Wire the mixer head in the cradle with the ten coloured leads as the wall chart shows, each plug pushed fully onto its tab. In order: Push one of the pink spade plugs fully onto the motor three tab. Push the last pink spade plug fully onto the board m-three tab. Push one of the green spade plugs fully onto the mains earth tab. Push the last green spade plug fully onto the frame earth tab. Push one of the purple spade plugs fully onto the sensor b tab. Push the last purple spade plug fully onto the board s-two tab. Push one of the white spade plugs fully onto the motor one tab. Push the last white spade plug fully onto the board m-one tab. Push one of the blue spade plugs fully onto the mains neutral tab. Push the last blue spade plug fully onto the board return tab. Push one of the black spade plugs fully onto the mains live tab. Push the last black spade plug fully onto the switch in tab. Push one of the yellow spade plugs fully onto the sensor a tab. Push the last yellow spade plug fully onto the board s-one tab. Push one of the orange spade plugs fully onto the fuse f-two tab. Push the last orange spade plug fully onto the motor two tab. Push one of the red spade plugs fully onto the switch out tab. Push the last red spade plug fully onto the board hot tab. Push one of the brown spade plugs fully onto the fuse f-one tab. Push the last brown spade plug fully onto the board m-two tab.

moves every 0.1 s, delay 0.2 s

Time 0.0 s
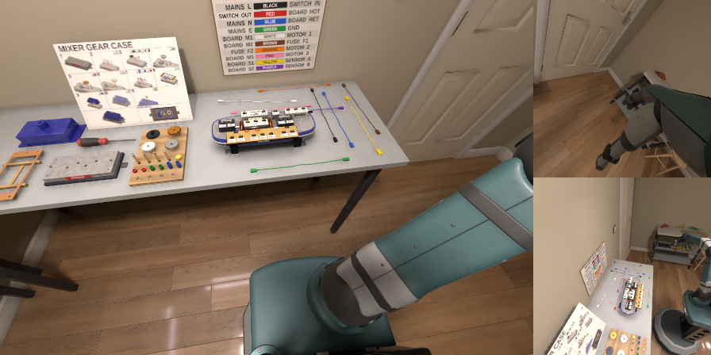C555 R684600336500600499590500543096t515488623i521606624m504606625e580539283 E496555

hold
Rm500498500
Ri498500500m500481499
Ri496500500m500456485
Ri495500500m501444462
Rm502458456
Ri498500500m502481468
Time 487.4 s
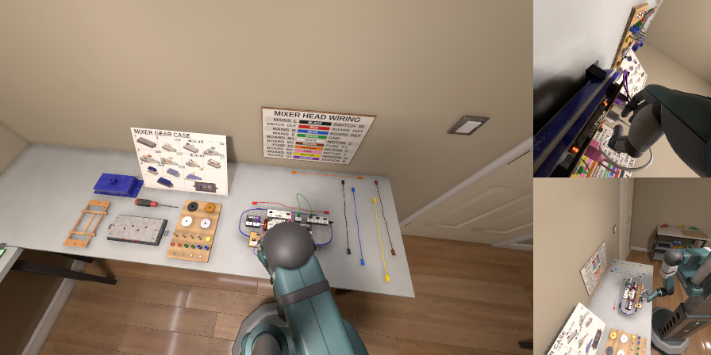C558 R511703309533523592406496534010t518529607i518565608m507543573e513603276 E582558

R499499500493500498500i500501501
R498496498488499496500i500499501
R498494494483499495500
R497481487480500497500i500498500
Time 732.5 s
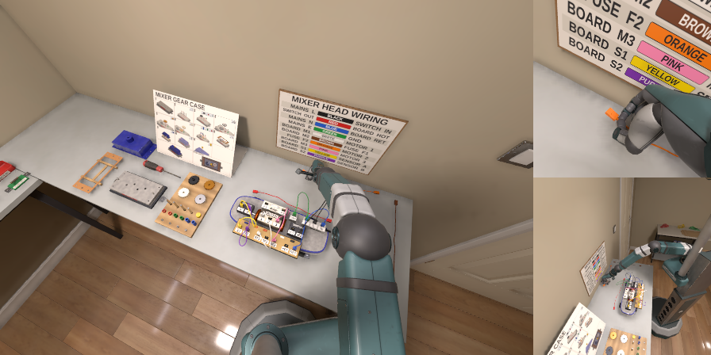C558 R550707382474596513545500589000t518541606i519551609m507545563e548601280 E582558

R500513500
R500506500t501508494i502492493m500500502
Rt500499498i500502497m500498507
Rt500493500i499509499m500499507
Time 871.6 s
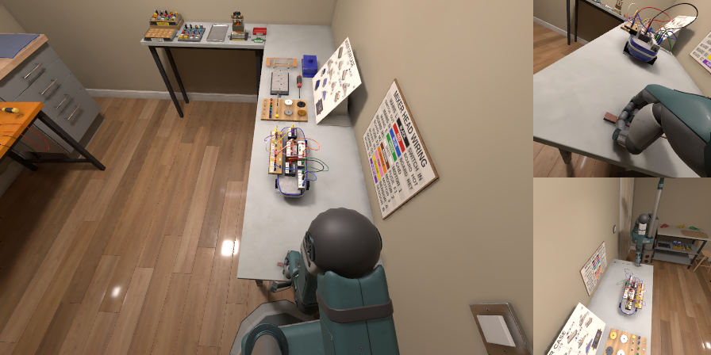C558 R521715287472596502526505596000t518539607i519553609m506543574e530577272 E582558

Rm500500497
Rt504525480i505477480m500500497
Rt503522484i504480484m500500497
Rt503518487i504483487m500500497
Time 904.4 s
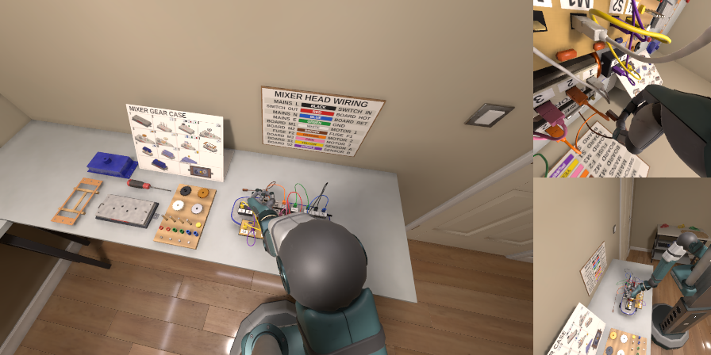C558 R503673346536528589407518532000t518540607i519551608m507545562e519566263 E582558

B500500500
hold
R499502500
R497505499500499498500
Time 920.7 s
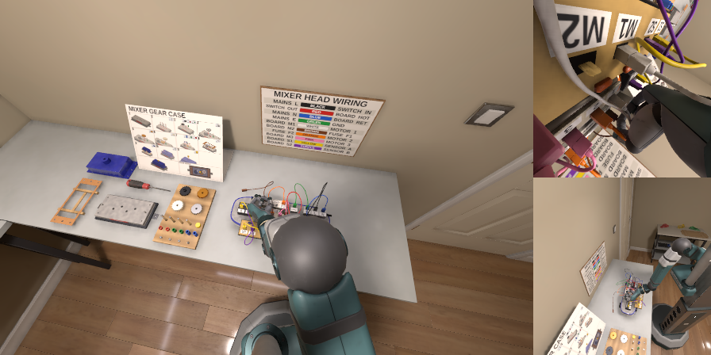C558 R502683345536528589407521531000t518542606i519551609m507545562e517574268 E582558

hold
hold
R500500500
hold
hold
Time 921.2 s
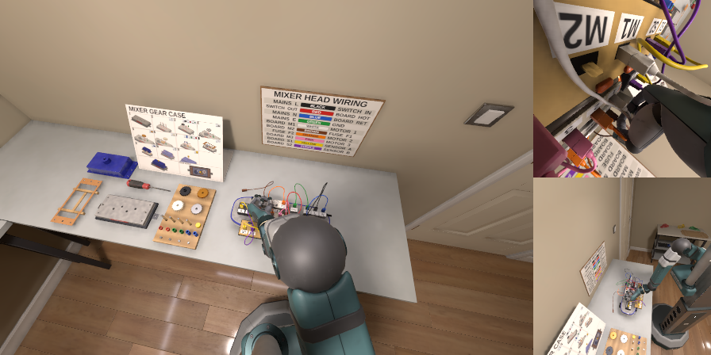C558 R502684345536527589407521531000t518542606i519551609m507545562e517574268 E582558

R500500499
hold
Rt503521483i505480482m500500502
Rt501507494i502495493m500498507
Rt500492499i499509498m500497508
Rt499488501i498512499m499499509
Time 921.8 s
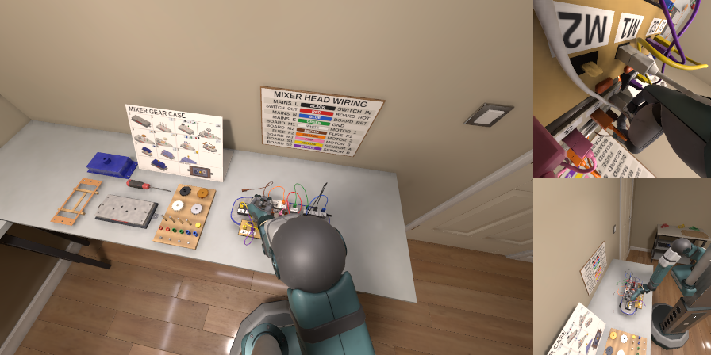C558 R502683345535527589407521531000t518542606i519551609m507545562e517574268 E582558

Rt498487501i497513500m499500506
Rt499490501i497511501
R500500499t500494500
hold
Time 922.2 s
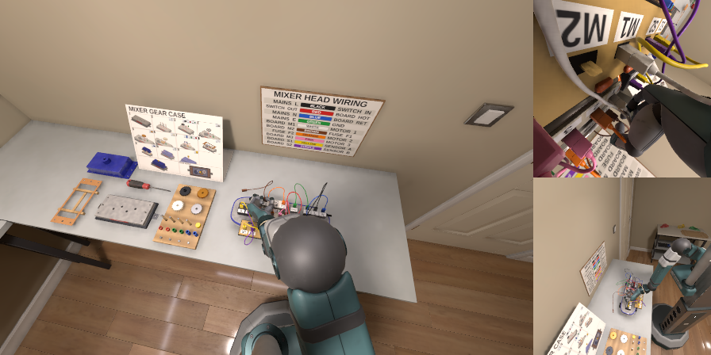C558 R502683345535527589407521531008t517530607i518563607m506543573e517574268 E582558

R499495495500500500500
R498489491500499500500t501500500i499501501
R498479490t500502500
R499468493499500501500t500504500i499500501
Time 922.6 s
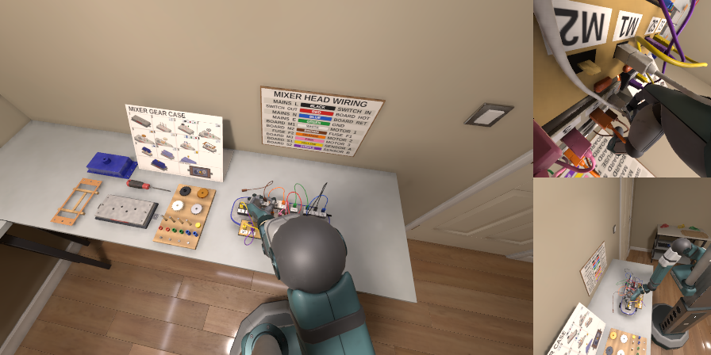C558 R502683345535527589407520530014t517526607i517567607m506543574e517573267 E582558

R499459497494503507500i500498500
R499455501488507514500i500496500
R497461505484511520500
R493472509483513523500
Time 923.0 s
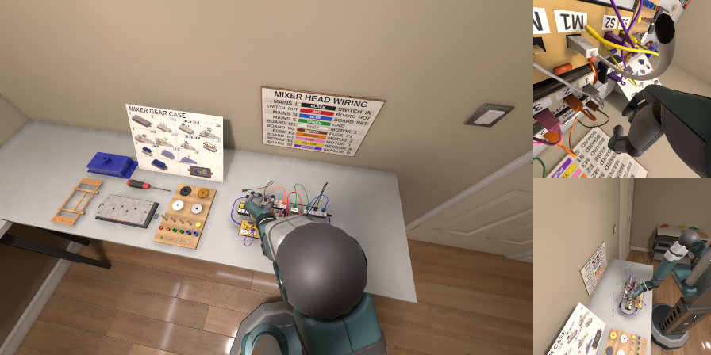C558 R501670342535532588406518531011t517529607i517567608m506543574e519562260 E582558

R489483513483514524500i500499499
R486489515484515524500
R486492515485516523500
R486493514486516522500
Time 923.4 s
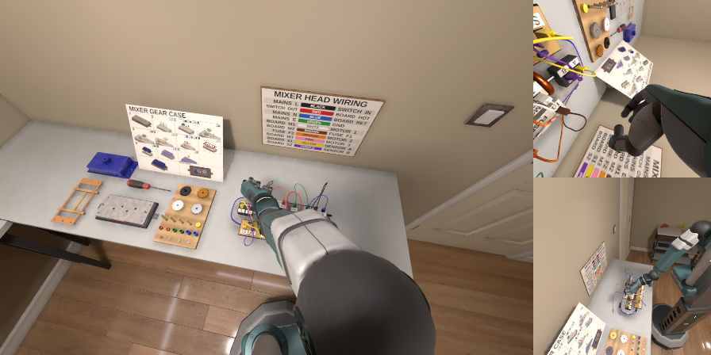C558 R498659345534563570411497545008t517530607i517564608m506543574e522551251 E582558

R488495513488515520500
R489495512489514517500
R490496511490512515500
R491497509492511513500
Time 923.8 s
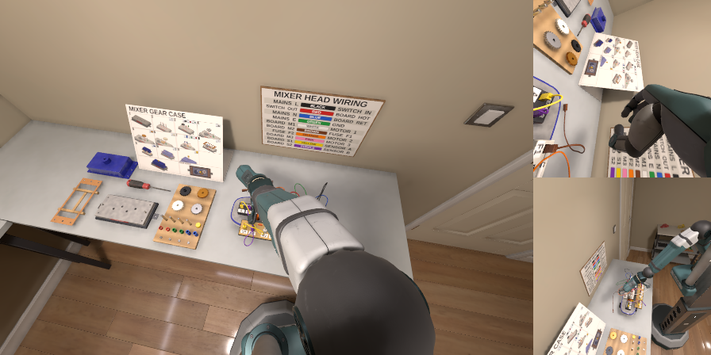C558 R492657351522586546430482569008t517530607i518564608m506543574e522551251 E582558

R493497507493510511500
R495497506494508509500
R496498505496506507500
R497499503497504505500
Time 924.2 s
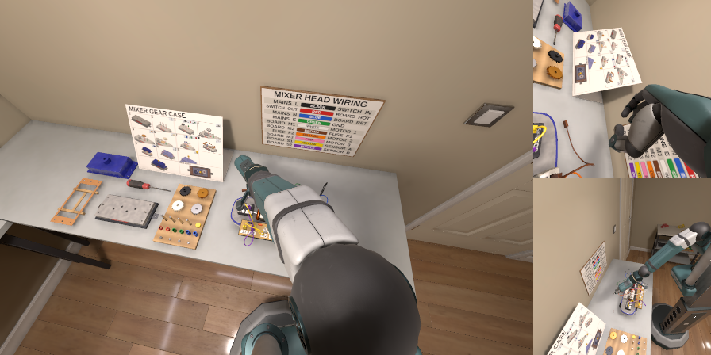C558 R488656354513594533444480580008t517530607i518564608m506543574e521553253 E582558

hold
R500500500500501501500
R500500500
R500500500500500500500
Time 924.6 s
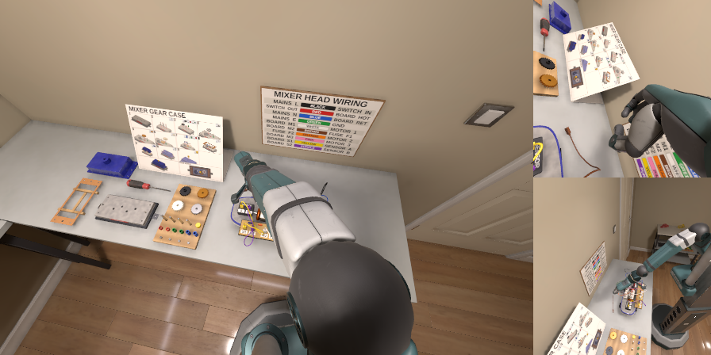C558 R487655355508596527451480585008t517530607i518564608m506543574e521554253 E582558

Rt500503500i500496500
R500505502498502502500t501504498i501495498
R500513504494506504500t500501500i500498500
R500523508490510507500t500506497i501493497m500501500
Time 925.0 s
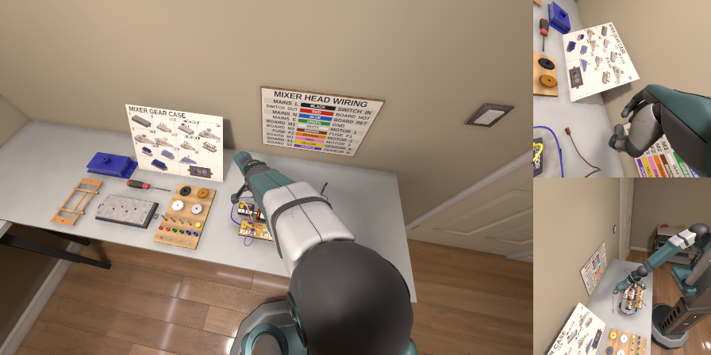C558 R487656355507596527451480585006t517531607i518563608m506543574e521554254 E582558

R500531511488513509500t500499501i500499501m500501501
R500537512486516511500t500505498i501494498m500501500
R500542513484519512500t500499501i500502501m500500501
R500543513484520511500t501505498i501495498m500500499
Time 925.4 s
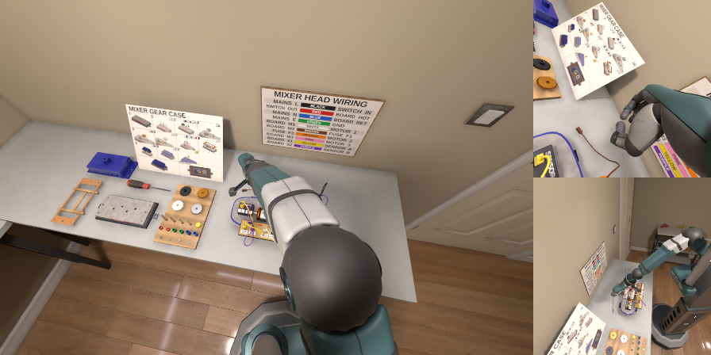C558 R486667358499599511468489594001t518535605i518558607m506544574e520561260 E582558

R500542513485520510500t500498502i500502502m500500501
R500538512487519509500i499502501
R501534510489517507500m500500501
R501528508491514506500
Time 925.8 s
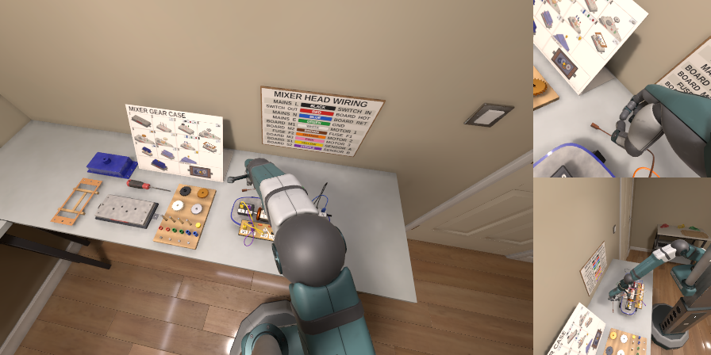C558 R485685363484598490497509600000t518536605i519557607m506544574e518577270 E582558

R501523506493512504500
R500517505494509503500
R500512503496507502500
R500506502
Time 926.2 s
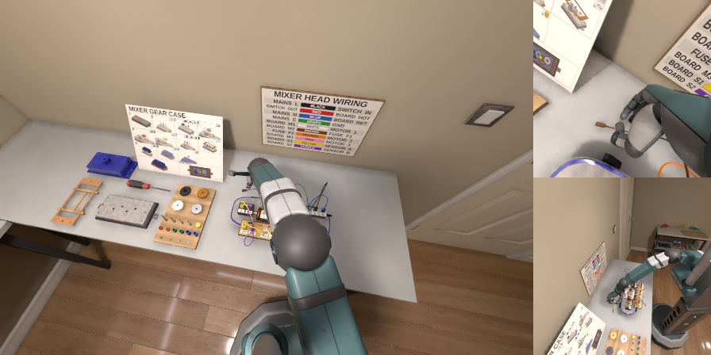C558 R485696366474595481516523596002t518534607i518559608m506544575e518592275 E582558

R501502500
R501500500500500500500
hold
hold
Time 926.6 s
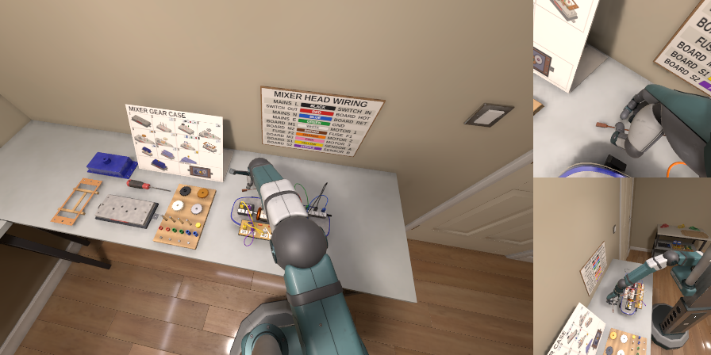C558 R485699367471594480520526595002t518534607i518559608m506544575e517596276 E582558

hold
R498506499500499500500
R497514500501498499500
R496521500501497499500
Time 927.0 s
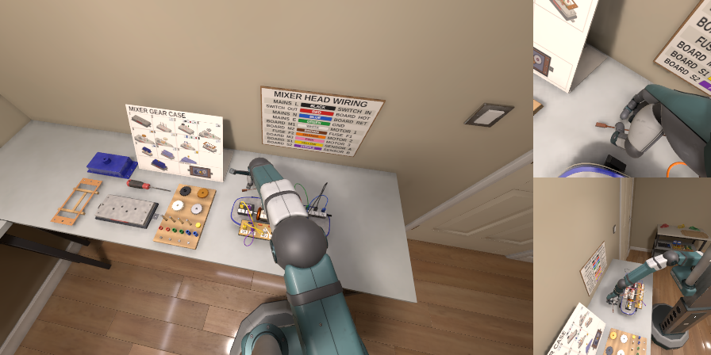C558 R485699367471594480520526595002t518534607i518559608m506544575e518596276 E582558

R496524500501496499500
R497524500501497499500
R499520500
R500515500
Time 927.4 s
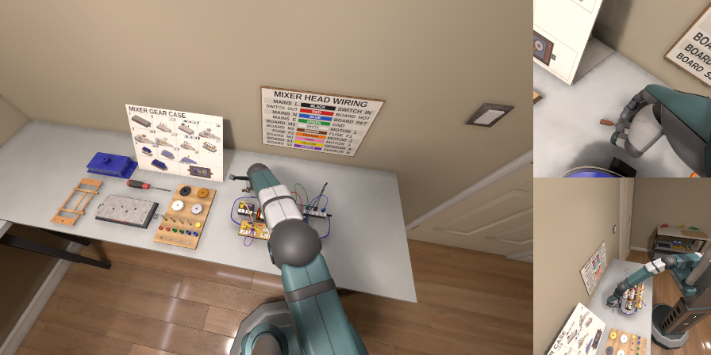C558 R483708367474594480515525596002t518534607i518559608m506544575e517603277 E582558

R500510500
R500506499
hold
hold
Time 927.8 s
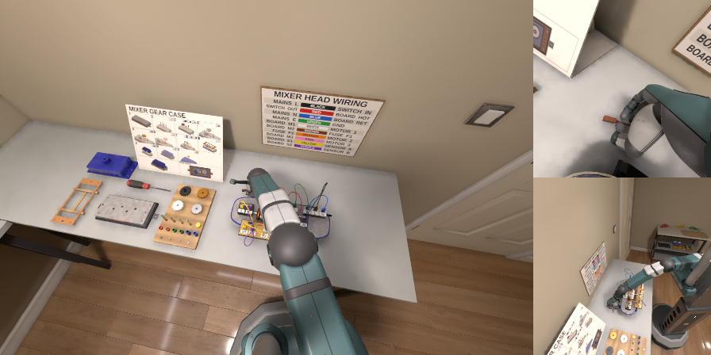C558 R483714367474594480515524596002t518534607i518559607m506544575e516610278 E582558

R499501499i500501501
R498501498t500506500i500496501
hold
R498502498t500505499i501495500
Rt500503500i501495500
Rt500502500i501495500
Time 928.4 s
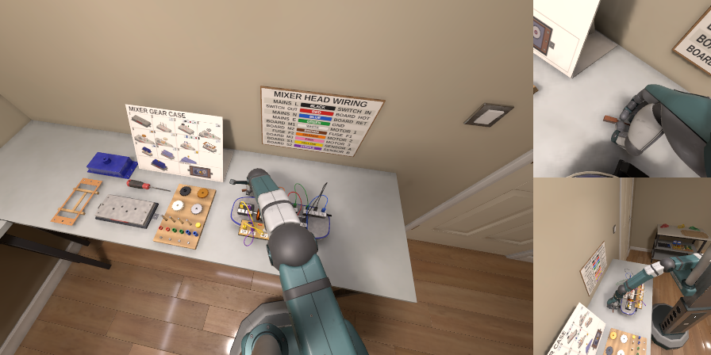C558 R483714367474595481515524596000t518538607i518557608m506544574e516609278 E582558

Rt500503500i500495499
Rt500504499i501495498
Rt500501499i500498499
Rt501511493i502489493m500500498
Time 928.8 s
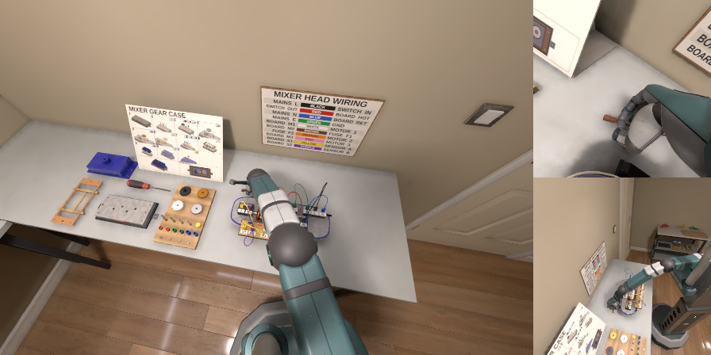C558 R483714367474594480515524596000t518540607i519553609m506543574e516609278 E582558

Rt503521484i504480484m500500497
Rt504527477i506475477m500500497
Rm500500497
Rm500500497
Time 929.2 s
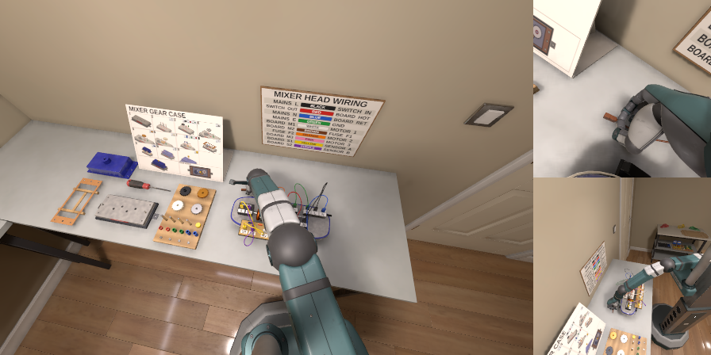C558 R483714367474594480515524596000t518540607i520552608m506544573e516609278 E582558

Rt504526478m500500497
Rm500500497
Rm500500497
R500498499m500500497
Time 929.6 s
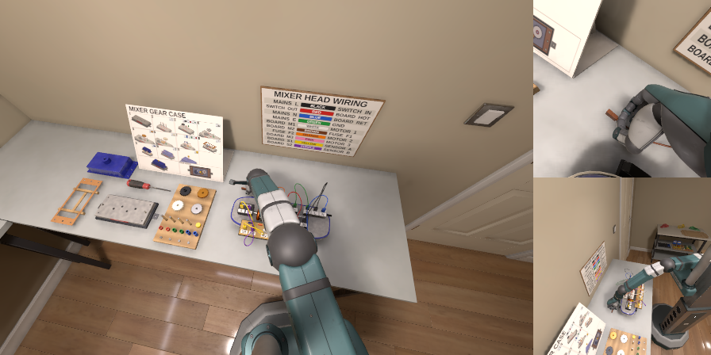C558 R482714367474594480515524596000t518541606i519551608m506544569e516610278 E582558

R501492499m500500497
R501484500t504526479i506476479m500500497
R502477500t503523482i505479482m500500497
R503474500t502519486i504482486m500500497
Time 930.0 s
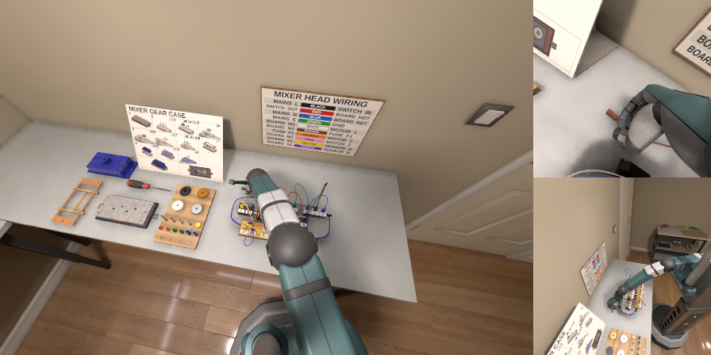C558 R482713366474594480515524596000t518541607i519551608m506544565e516608277 E582558

R504475500t502516489i504485489
R505477501t502514491i503487491m500501499
R504481500m500502500
R503484500500501500500
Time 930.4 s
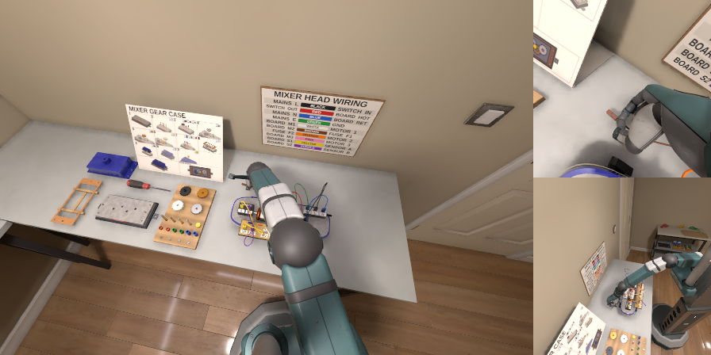C558 R484702367474595480515524596000t518541607i519551609m506544562e517598277 E582558

R503488500
R502491501m500500501
hold
hold
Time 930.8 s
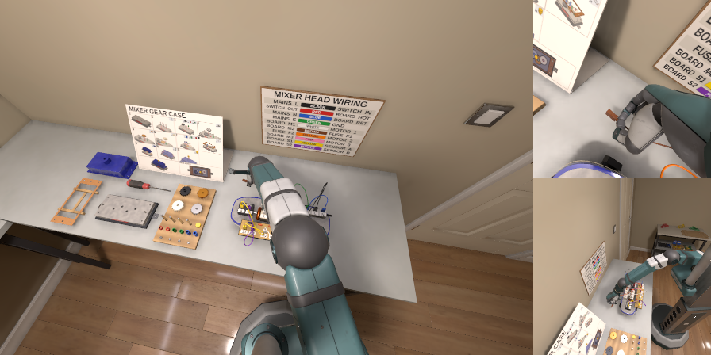C558 R485695367474595481516524596000t518541607i519552609m506546562e518593276 E582558

R500500499
hold
hold
R500491498
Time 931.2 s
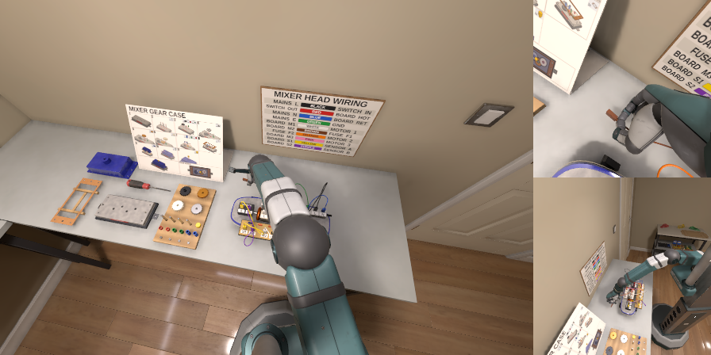C558 R485695367474595481516524596000t518541607i519552609m506545563e518593276 E582558

R499480497
R499467495
R499458494
R499451493500499500500
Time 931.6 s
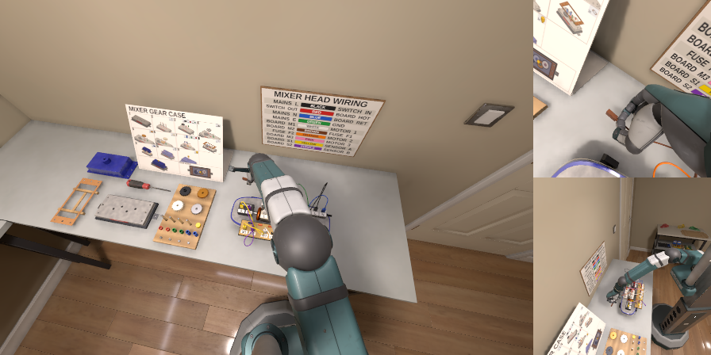C558 R485691366474595481516524596000t518541607i519552609m506545563e518590275 E582558

R499448490501497499500
R501449484505490496500
R504456477508483493500t502517488i504484488
R506470473511479491500t503520486i505482486
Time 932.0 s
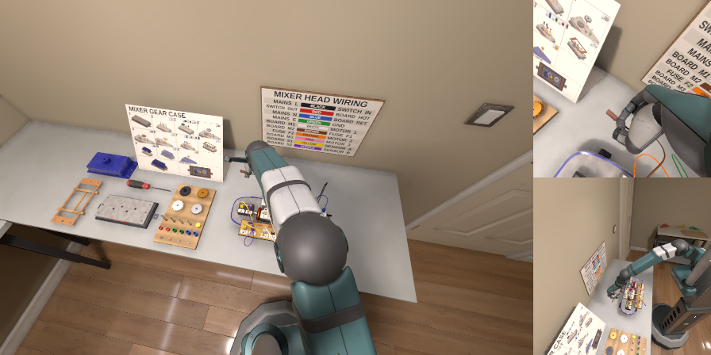C558 R485671363474595481514523596000t518541607i519552609m506545563e519575269 E582558

R506483472514477489500t502517488i504484488
R506491472515476488500
R507494472515476487500t502514490i503487490
R507496472515477486500
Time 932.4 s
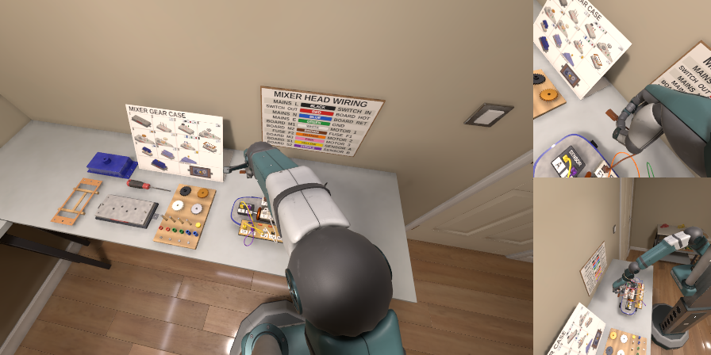C558 R488658353490599492487506599000t518541607i519551609m506545563e521557257 E582558

R507496472515478485500
R507497473516478485500
R508499473516479484500
R510501474516480483500
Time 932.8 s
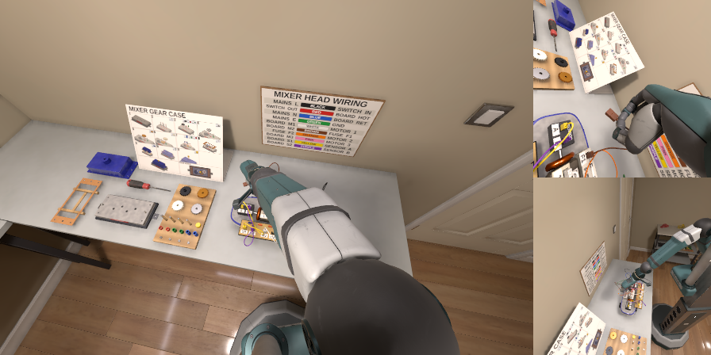C558 R492655342509598515454491588000t518541607i519552609m506545563e523548247 E582558

R511502475517481483500
R511504475517482482500
R511506476517483481500
R512507477518485481500
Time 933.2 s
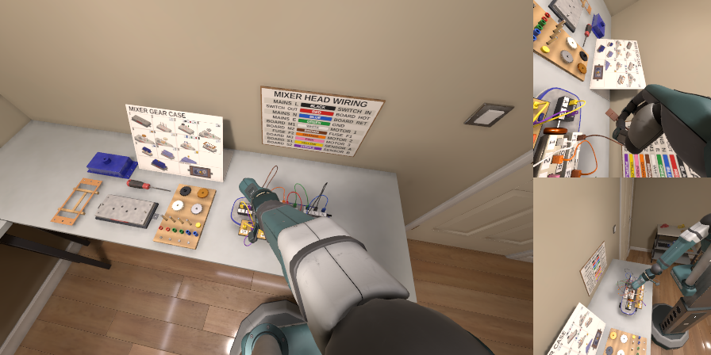C558 R496655332524587544427486567000t518541607i519552609m506545563e525542240 E582558

R513508477519486480500
R514509477518487480500
R513509479518488480500
R512510481517490481500
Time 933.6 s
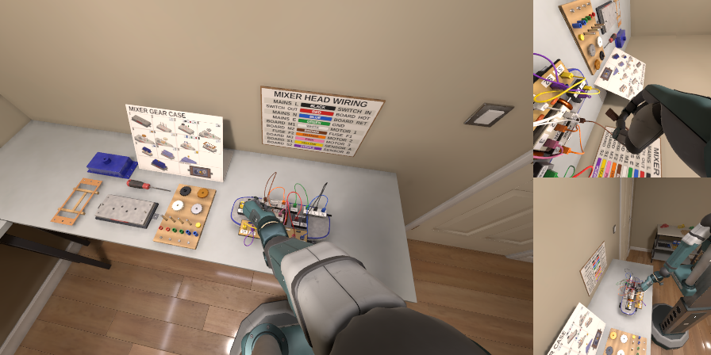C558 R502657323531563571411494545000t518541607i519552609m506545563e524542240 E582558

R511512484515492483500
R509515488512494486500
R507517491510496489500
R505516494506498494500
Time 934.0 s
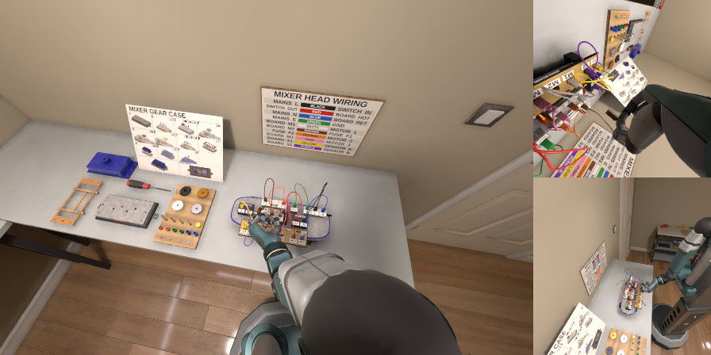C558 R507660315533534588406510531000t518541607i519552609m506545563e522548248 E582558

R503513497
R501507498501500499500
hold
hold
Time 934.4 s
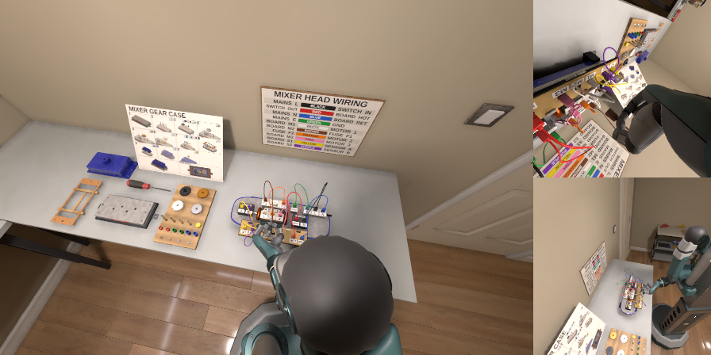C558 R509666313533522592406517529000t518541607i519552609m506545563e519557256 E582558

R500500500
hold
hold
R500505500502500501500
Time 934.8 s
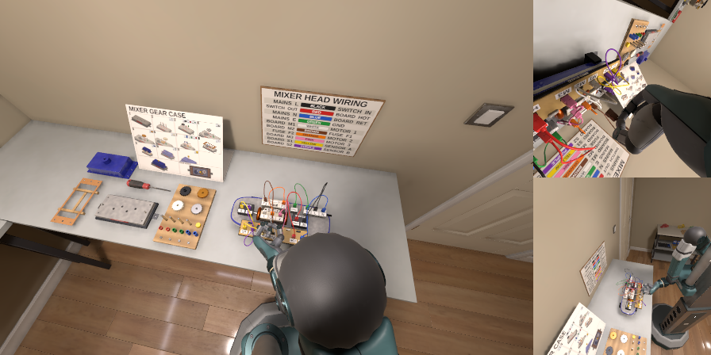C558 R509667313532522592406517529000t518541607i519552609m506545563e519558257 E582558

R501511500504500501500
R501516500505500502500
R501518499505500502500
R501518499504500501500
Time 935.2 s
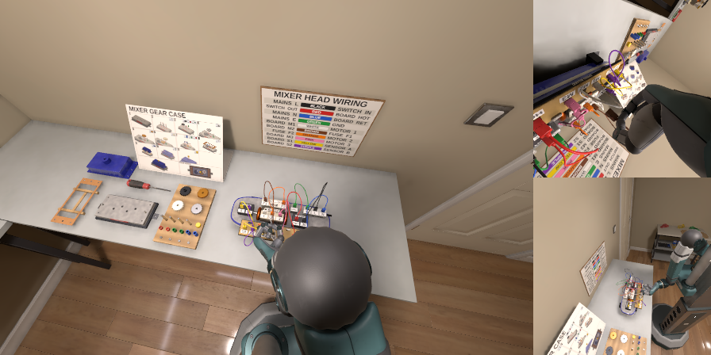C558 R509670313532519593406515530000t518541607i519552609m506545563e518562260 E582558

R501515499503500500500
R501511500t502516490i503485489
R500508500t502515491i503486490
Rt502516490i503485489
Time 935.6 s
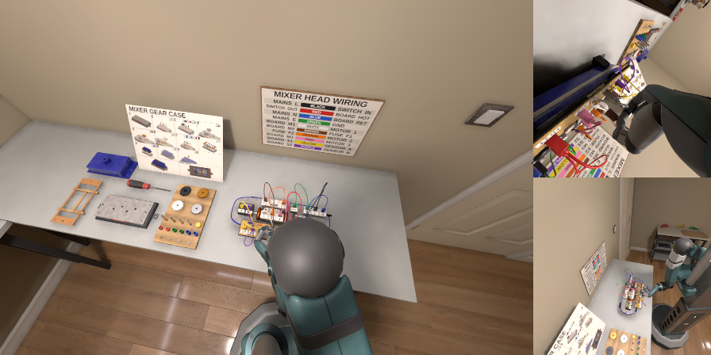C558 R509676312532514594406512531000t518541607i519552609m506545563e516573267 E582558

R500502500t502519487i504483487
Rt503521485i505481484
Rt503523482i505479482
Rt504525479i506477479
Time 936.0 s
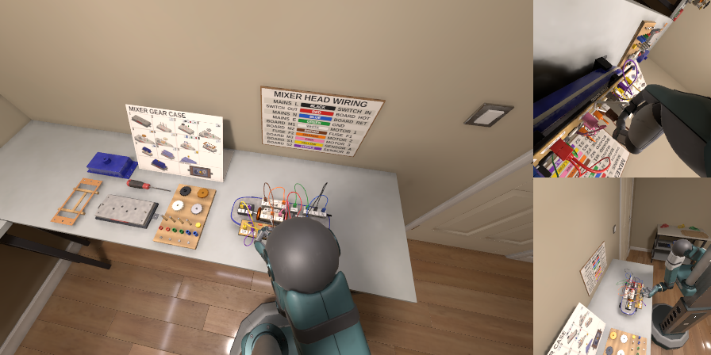C558 R509678312532514594406512531000t518541607i519552609m506545563e515575268 E582558

Rt505527477i507475477
Rt504526478i506476478
Rt503523482i505479482m500500499
Rt503520485i505482485
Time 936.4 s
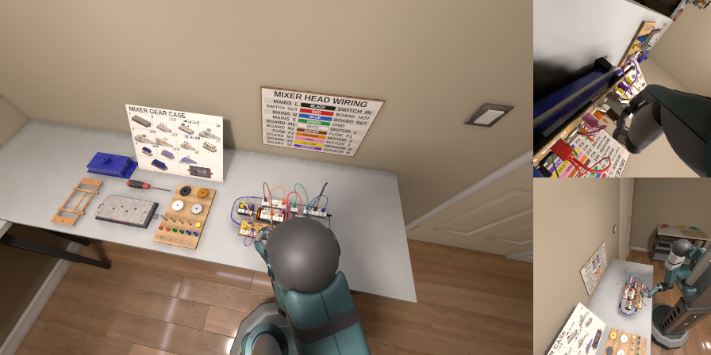C558 R509678312532514594406512531000t518541607i519551608m506545563e515575268 E582558

R501501500t502516489i504485488m500500498
R502504500t501514491i503487490m500500499
R502506500m500500501
Rt502515490i504486489
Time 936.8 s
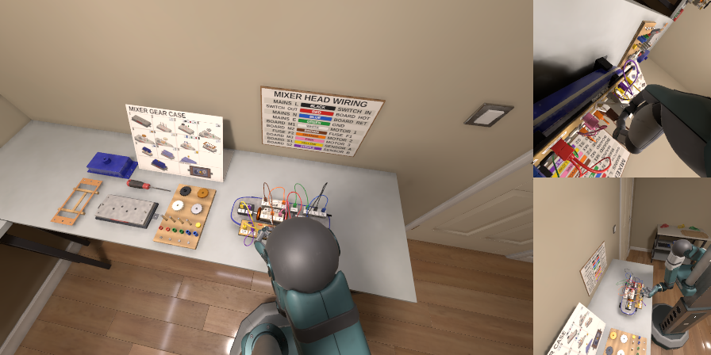C558 R509679312532514594406512531000t518541607i519552609m506545561e515576268 E582558

R501502501500500500500t502518487i504483487
R501504501t503521485i505481484
R501506500t503523482i505479482
R500506500t504525479i506477479
